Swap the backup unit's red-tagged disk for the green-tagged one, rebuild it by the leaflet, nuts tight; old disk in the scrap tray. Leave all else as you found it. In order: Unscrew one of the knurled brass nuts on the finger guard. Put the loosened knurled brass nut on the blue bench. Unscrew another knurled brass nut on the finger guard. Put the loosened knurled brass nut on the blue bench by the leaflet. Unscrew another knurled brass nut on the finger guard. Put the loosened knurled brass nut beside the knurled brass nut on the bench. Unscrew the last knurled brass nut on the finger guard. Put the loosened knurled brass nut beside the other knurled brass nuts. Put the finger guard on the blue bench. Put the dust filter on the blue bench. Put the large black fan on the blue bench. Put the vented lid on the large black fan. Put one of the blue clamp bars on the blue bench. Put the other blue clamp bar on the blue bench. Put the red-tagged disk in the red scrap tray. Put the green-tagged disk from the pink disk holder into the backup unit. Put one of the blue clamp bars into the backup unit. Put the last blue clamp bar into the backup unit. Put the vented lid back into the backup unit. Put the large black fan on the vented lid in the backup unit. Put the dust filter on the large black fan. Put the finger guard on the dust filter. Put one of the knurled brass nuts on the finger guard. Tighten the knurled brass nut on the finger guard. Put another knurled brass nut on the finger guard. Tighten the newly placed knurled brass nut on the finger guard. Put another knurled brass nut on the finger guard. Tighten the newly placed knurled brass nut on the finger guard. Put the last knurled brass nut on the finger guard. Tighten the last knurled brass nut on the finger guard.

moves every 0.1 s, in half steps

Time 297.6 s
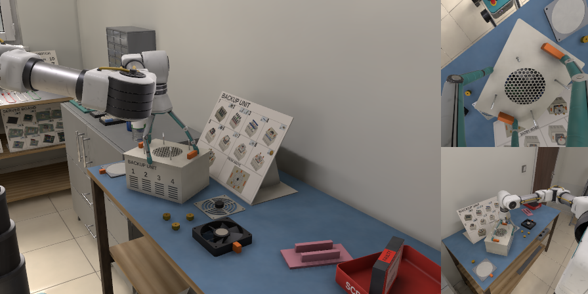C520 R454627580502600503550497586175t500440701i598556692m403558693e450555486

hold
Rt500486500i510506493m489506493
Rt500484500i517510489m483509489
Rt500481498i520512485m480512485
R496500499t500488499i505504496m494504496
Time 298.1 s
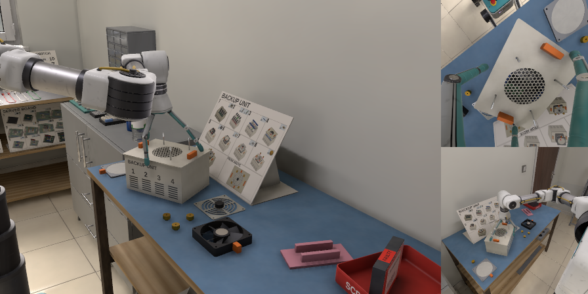C520 R454627580502600503550497586175t500423701i615566681m387567682e450555486

Rt500496500i494497505m505496504
Rt500501500i490495507m509494507
Ri493496505m506495505
Rm503498502
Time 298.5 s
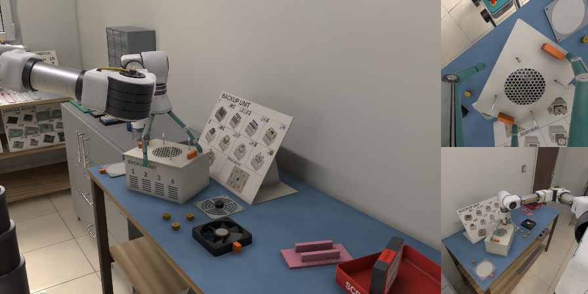C520 R454627580502600503550496586175t500420700i607562687m393562687e449555486

hold
hold
R498484500
R498470500
R498456500
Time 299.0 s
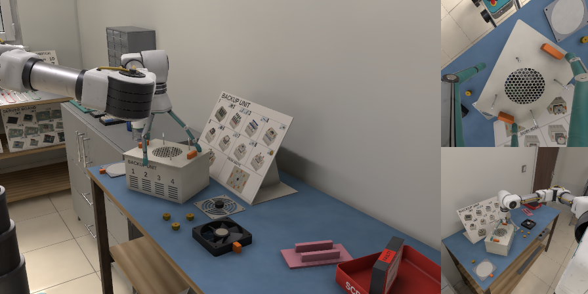C520 R454625580502600503550496586175t500420700i606561687m394561688e450555486

R498452500t500499500
R496464501
hold
R496492501
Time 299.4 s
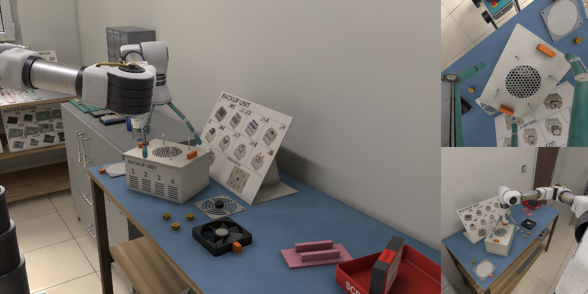C520 R454620580502600503550496586175t500419700i606561687m394561688e450552486

hold
hold
hold
R498480500t500494500i473484512m526484512
R498462500e502480500
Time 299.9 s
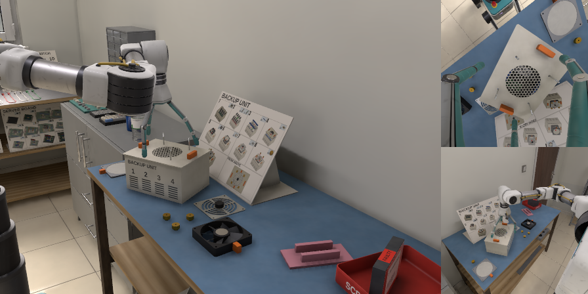C520 R454618580502600503550497586175t500415700i590552696m410552696e450552486

R498444499e503470495
R501440496i492496502m507496502
R508450483i495497500m505498500
R520464466498498500500i496498500m504498500
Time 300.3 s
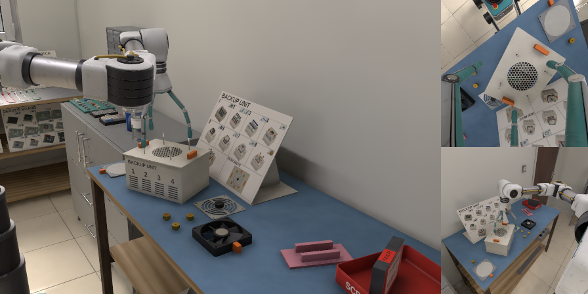C520 R455610578502600503550496586162t500413700i575543699m424544700e451547486

R533478444t500503500i497498501m503499501
R545486426t500512501i487492503m512493503
R558492406498498500500t500502500i496498501m504498501
R569496389t500495499i504503498m497502498
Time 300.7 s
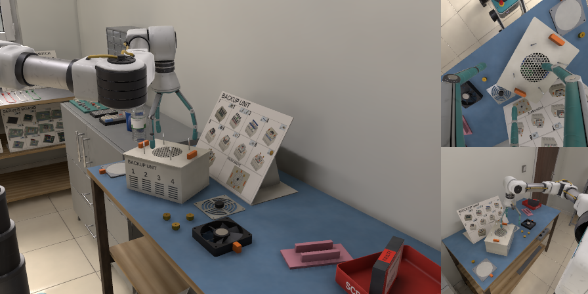C520 R463608566502600502549497587147t500419700i568539701m431540702e448546476

R576498379498498500500i508505498
R579498374498498500500e460488403
R580498376e462484415
R580502376498496500500
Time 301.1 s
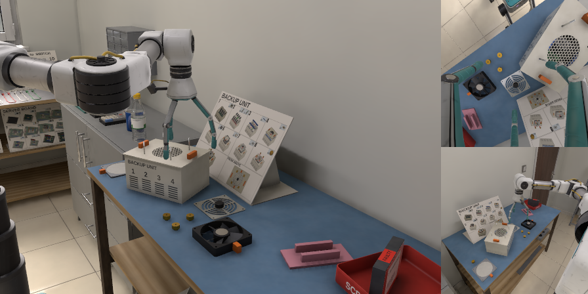C520 R476608546501600502548498588160t500414699i575543700m425543699e443544461

R578512379
R575526382
R569544389498498499500
R561560400498498499500
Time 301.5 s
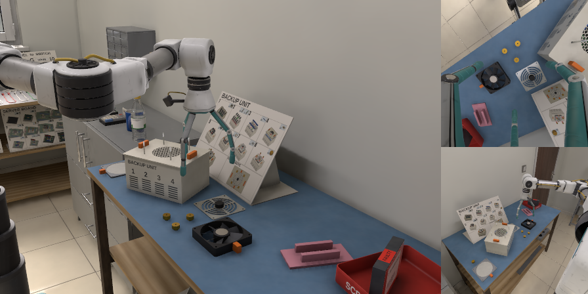C520 R487612529500600502547498588160t500414699i575543700m425543699e437544451

R556580411
R549596419498498500500
R545606426
R543606433
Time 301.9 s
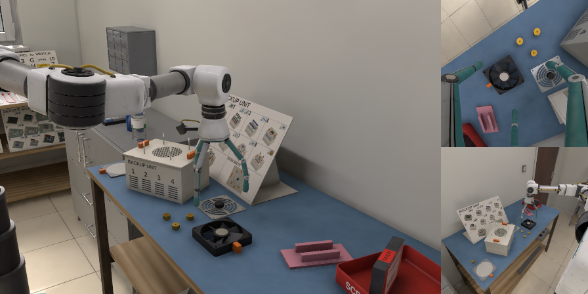C520 R497629513499600501546500589160t500414699i575543700m425543699e434547447

R535596443
R529580451500498498500e498514500
R520560464
R514542474
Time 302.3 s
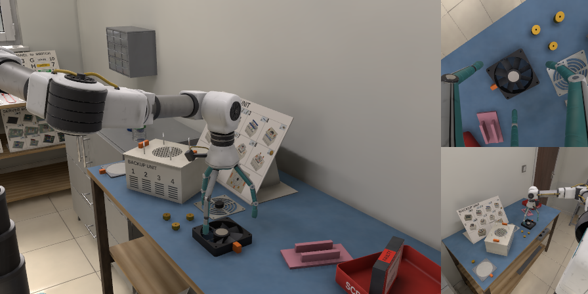C520 R502642505499600501545500589160t500414699i575543700m425543699e433550447

R507526486500500498500
R504516491
hold
hold
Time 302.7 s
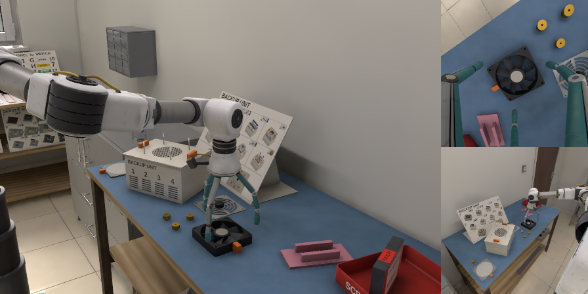C520 R503645504500600500545500589160t500414699i575543700m425543699e433551447

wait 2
R496504501
R496514501
R496526499
R496534499
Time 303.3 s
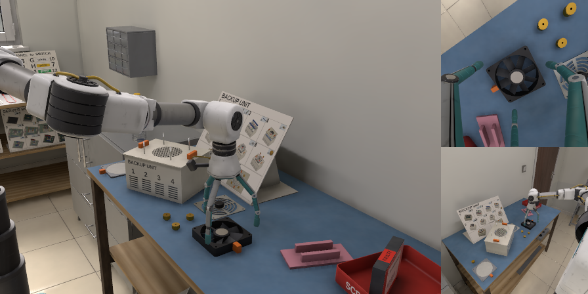C520 R503647504500600500545500589160t500414699i575543700m425543699e433551447

R496536501
R496534501
R499526502
R498520500
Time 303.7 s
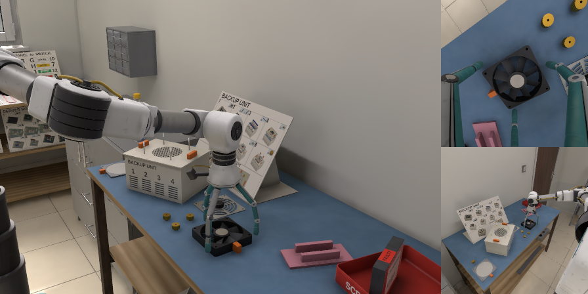C520 R503653504500600500545500589160t500414699i575543700m425543699e434553448

R498510500
hold
hold
R496498501
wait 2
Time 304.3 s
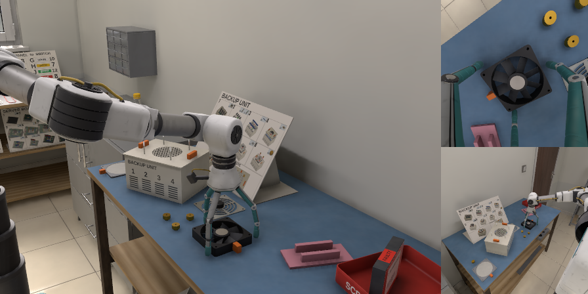C520 R503655504500600500545500589160t500414699i575543700m425543699e434554449

Rt500506500i495497500m505497500
Rt500511500i491494500m510494500
Rt500512500i490494500m511494500
Rt500512500i490494500m511494500
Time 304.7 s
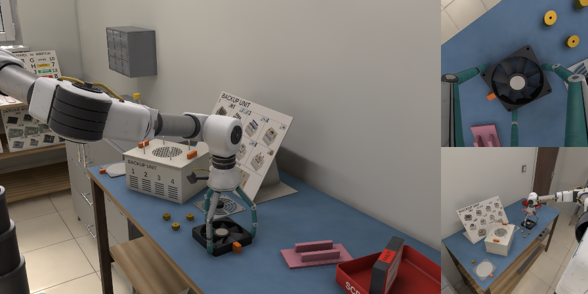C520 R503655504500600500545500589137t500426699i564537700m435538699e434554449

Rt500503501i496498501m505497501
Rt500511501i486492502m516488502
Rt500521502i474485502m527481502
Rt500524501i471484501m531479501
R498494500
R498490500
R498482500
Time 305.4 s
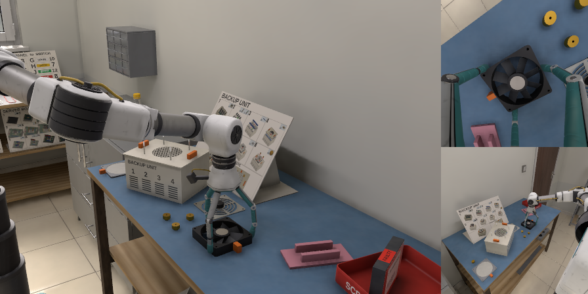C520 R503655504500600500545500589132t500428700i561536700m437538700e434554449

R496472501m530479500
R496466501
R496464501
R496468501
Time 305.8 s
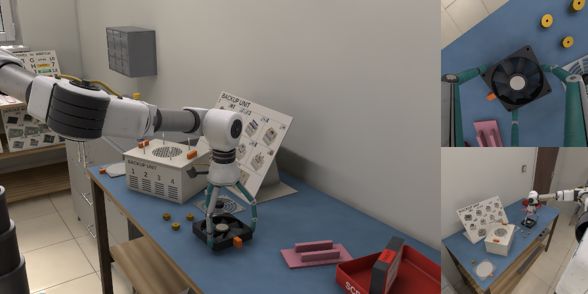C520 R503651504500600500545500589132t500428700i561536700m437538700e433553448

R496474501m530478500
R496480501
hold
R498492500
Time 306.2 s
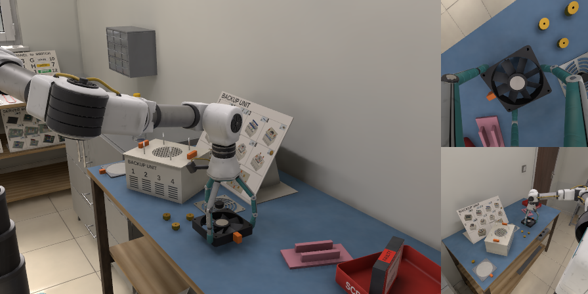C520 R503648504500600500545500589132t500428700i561536701m437537699e433552447

hold
hold
hold
R491482513500492500500i474485500m530477500
R484468525500482500500
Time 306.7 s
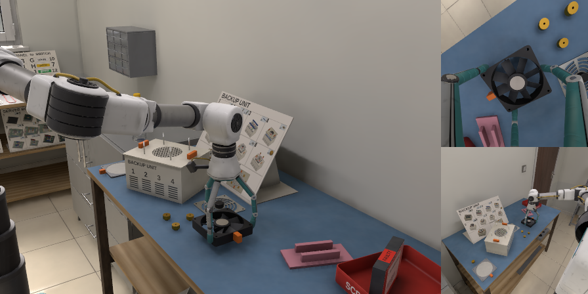C520 R503648504500600500544500590132t500427700i561536701m437537700e433552447

R476450541500472500500
R470436551500464500500
R463420565500456500500
R456408577500448500500e514478515
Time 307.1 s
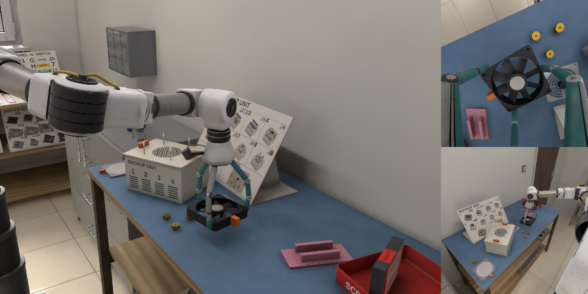C520 R500640510500600500531500595132t500427700i561536700m436537699e434550448

R450396587498440500500
R449390592498436500500
R447390592498434500500
R448392594500434500500
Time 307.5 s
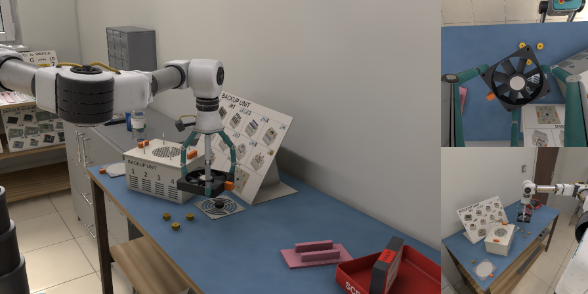C520 R492622526500600500493500600132t500427700i561536700m436537699e437546452

R446402595500436502500
R446416595500436502500
R441440600500430502500t499524501i475484500m529476500e531484558
R437460609500424500500
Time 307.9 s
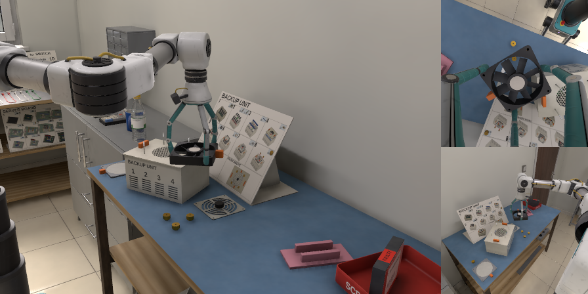C520 R483608541500600500457500590132t500427700i561536700m436537699e442544460

R432476621500416500500
R428486630500412500500
R427494632500408502500
R427496632500408502500
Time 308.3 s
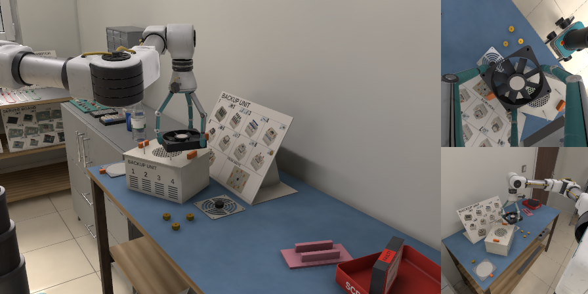C520 R473606561500600500420500560132t500427700i560535700m436537699e448544474

R429498626502414501500e524506601
R435500616502420500500e519504596
R444502597502434500500e513502581
R455506576502446500500t499524501i476484500e508504564
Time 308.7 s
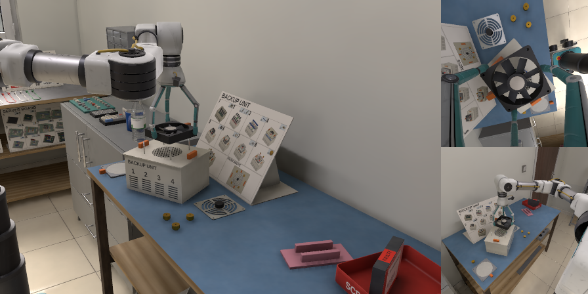C520 R462606581499600500401499517132t500427700i560535700m436537699e452544491

R470512551502464500500
R479518530502478500500t499524501i477484500
R489518515t499524501
R493514506t499524501
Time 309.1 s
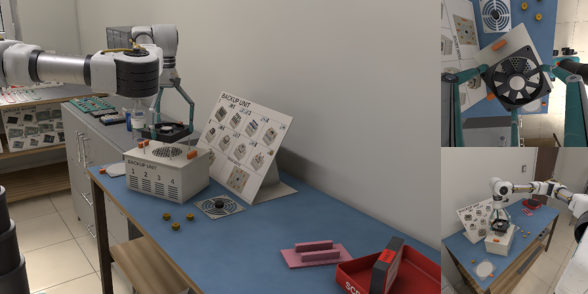C520 R458609588499600500400499500132t500427699i561535700m436537700e452546496

R497506503500498500500t499524501m530477500
Rt499524501
Rt499524501i477485500
Rt499524501
Rt499524501
Rt499524501
Rt499524501i478485500
Rt499524501
Rt498524501
Rt498524501m530476500
R496500499t498524501
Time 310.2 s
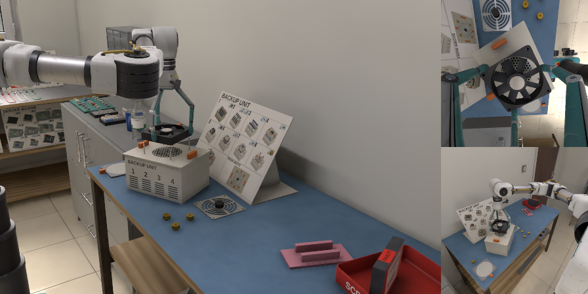C520 R458610588499600500400499499132t500427699i561535700m436537700e452546497

R496504499t498524501
R496506499t498524501
R496506499t498524501i479486500
R496506501t498524501
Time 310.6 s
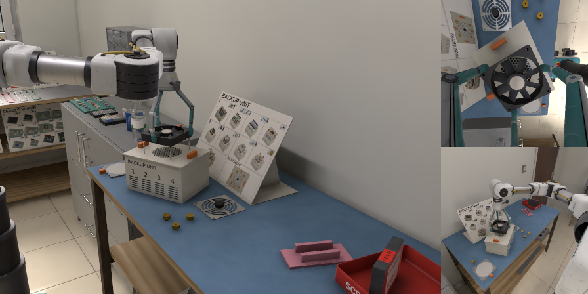C520 R458611588499600500400499499132t500427699i561535700m436537700e452547497

R496506501t498524501
R496506501t498524501m531476500
R496508501t498524501
R496510501t498524501
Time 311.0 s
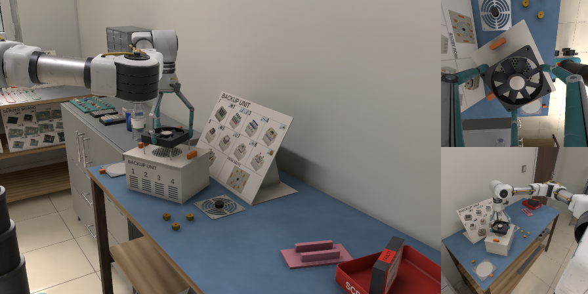C520 R458613588499600500400499499132t500427699i561535700m436537700e452547496

R496512501t498524501m530476500
R496512501t498524501i480486500
R498512500t498524501
R498510500t498524501
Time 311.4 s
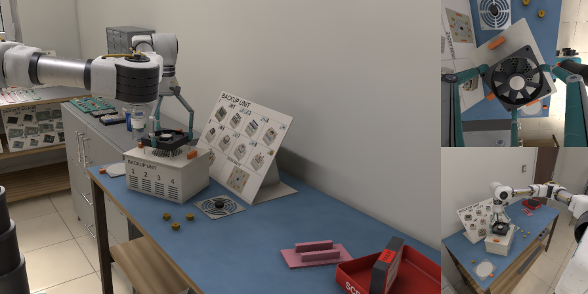C520 R458615588499600500400499499132t500427699i561535700m436537700e452549496

R498510500t498524501
R496510501t498524501
R496510501t498524501
R496510501t498524501
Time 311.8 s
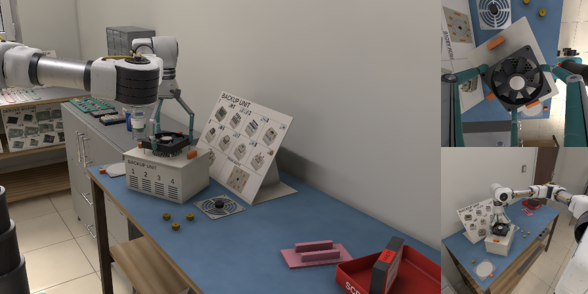C520 R458617588499600500400499499132t500427699i561535700m436537700e452550496

R496512501t498524501i480487500
R498512500t498524501
R498512500t498524501
R498510500t498524501
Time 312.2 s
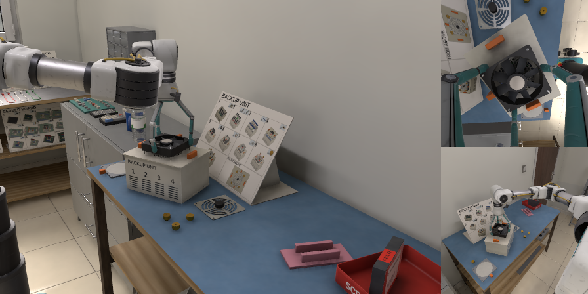C520 R458620588499600500400499499132t500427699i561535700m436537700e452551496

R496510499t498524501
R496510499t498524501i481487500
R496512499t498524501m530475500
R498510500t498524501i481487501
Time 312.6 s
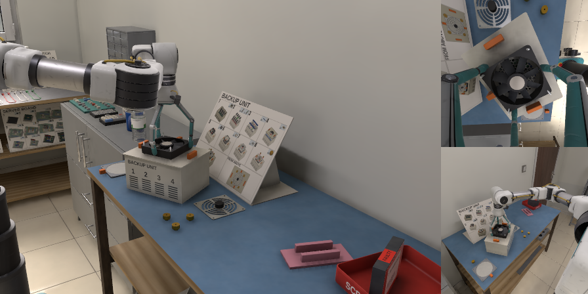C520 R458622588499600500400499499132t500427699i561535700m436537700e451552496

Rt498524501
Rt498524501m530476500
Rt498524501
Rt498524501m530475500
Rt498524501
Rt498524501
Rt498524501
Rt498524501m529475500
Rt498524501i482488501
Rt498524501
Rt498524501
Rt498524501
Rt498524501
Rt498524501
R496500501t498518501i486491501m522481501
Rt499506501i495497501m507494501
Rt500499500i501500500m499500500
Rt500499500i501501500m499501500
R498496500t500499500i501501500m499501500
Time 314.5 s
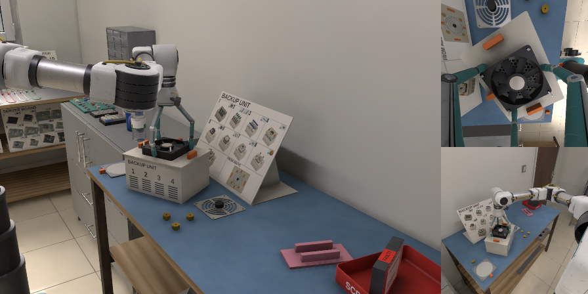C520 R458623588499600500400499499136t500425699i563536700m435538699e451553496

R498488500t500499500i502501500m498501500
R498478500t500495500i505503500m495502500
R496466501t500490500i510506500m491505500
R496458501500502498500t500489500i512507500m491505500
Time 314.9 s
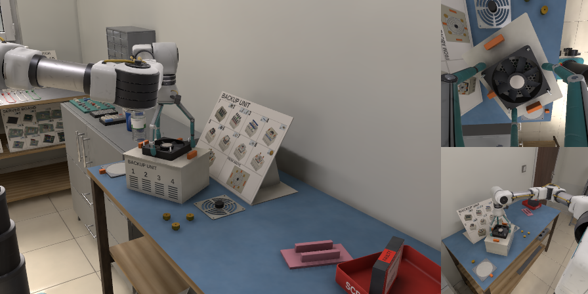C520 R458621588499600500400499499150t500418699i569540700m429541700e451552496

R496456501
R496458501
R496472499
hold
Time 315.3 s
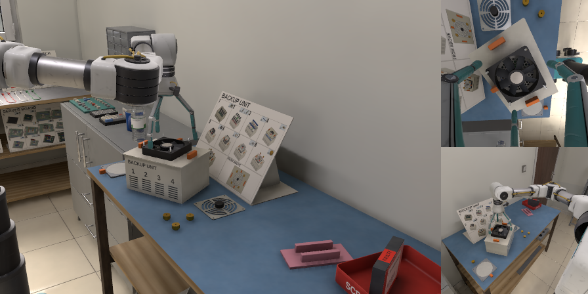C520 R458615588500600500400500500165t500411699i577544700m423544699e452549496

hold
R498496500
hold
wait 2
R493480504t500504500i498499499m503499500e501484496
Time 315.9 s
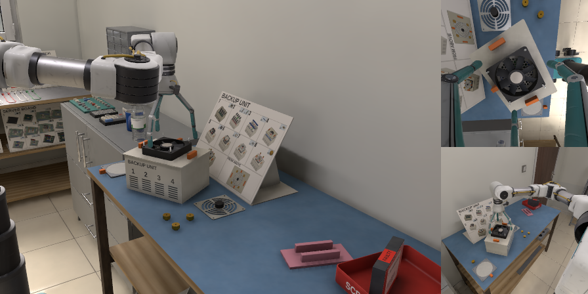C520 R458614587500600500400500500165t500411699i577544700m423544699e452549496

R487466505500504500500t500509500i494497499m508496500e501480498
R474460513502510500500t500513500i490495500m511494500
R457468517502516501500t500513500i489494500m510494500
R437478529502526501500t500513500i489494500m510494500
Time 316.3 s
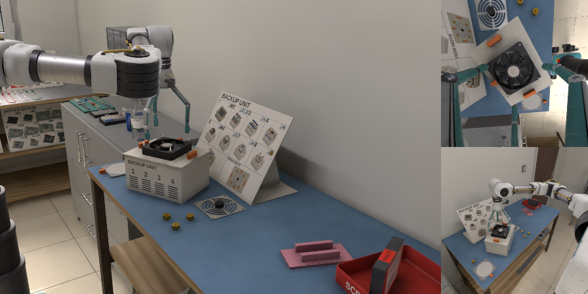C520 R454609589500600501400500506134t500428699i565538699m436537699e452546497

R417486538500536502500t500513500i490494500m510494500
R395492548501546504500t500513500i489493500m510494500
R376496555501552504500t500513500i489493500m511494500
R367498559503558503500t500513500i489494500m511494500
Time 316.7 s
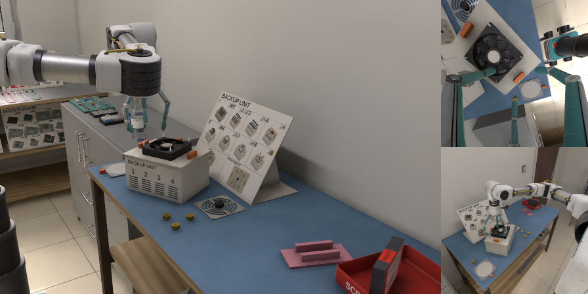C520 R438608597499600502405498531100t500446699i550529699m450529699e452547505

R363502560503558503500t500512500i489494500m511494500e496506571
R367510559503558505500t500512500i489494500m510494500
R374522555503556505500t500512500i490494500m510494500
R387538550501550506500t500512500i490494500m510494500
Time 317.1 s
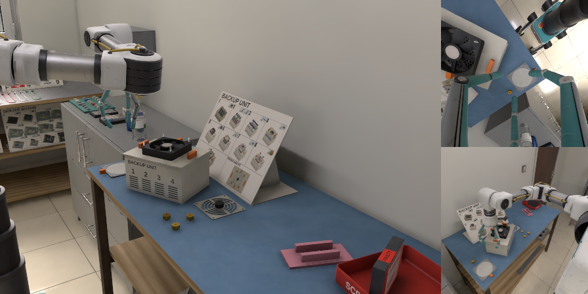C520 R417610607498600504420496560068t500463699i537521699m464521699e451548518

R399556542501544506500t500505500i490494500m510494500
R416578536501536506500t500505500i491494500m509495500
R429596531503530505500t500504500i496498500m504497500
R439610526503526505500t500501500
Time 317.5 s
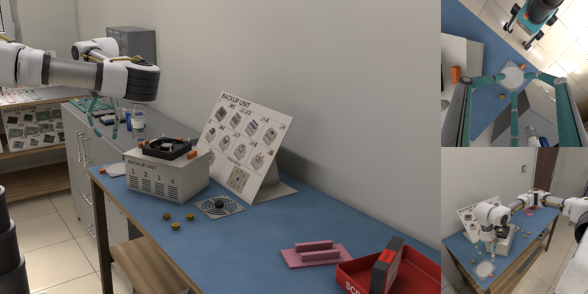C520 R403623613496600505434493575049t500470699i527516699m473515700e448556527

R446614522503522503500t500507499i491495498m509495498
R454606520503520503500t500501500i498499500m502499500
R461590516502516501500t500505499i494496499m506497499
R470568512502512501500t500497501i503502501m496502501
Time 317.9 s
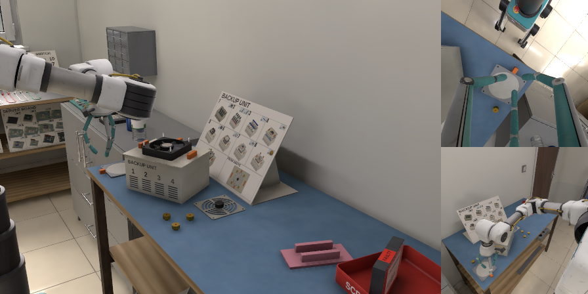C520 R396640616495600507443491581038t500474699i522512698m479512699e444568531

R477548508502508501500
R485530506
R490518502502504500500t500499500m499501500
R495508503502502500500
